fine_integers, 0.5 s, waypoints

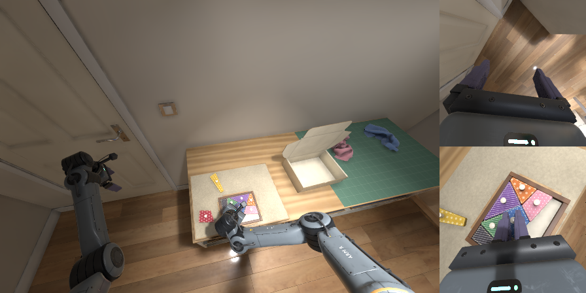R 418 -161 65, 44 -50 -75, -76 -66 0, 13. L 622 441 220, 9 -3 -100, -88 -47 -7, 94. Camera 232 -14 899, 58 -11 -80, -19 -98 0
41815,-16062,6536,24466,-11174,9309,1285,62223,44060,21957,-26720,16009,-1496,9400

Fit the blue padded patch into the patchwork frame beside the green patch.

41675,-16009,6274,24486,-11145,9331,849,62229,44064,21969,-26727,16004,-1499,9400
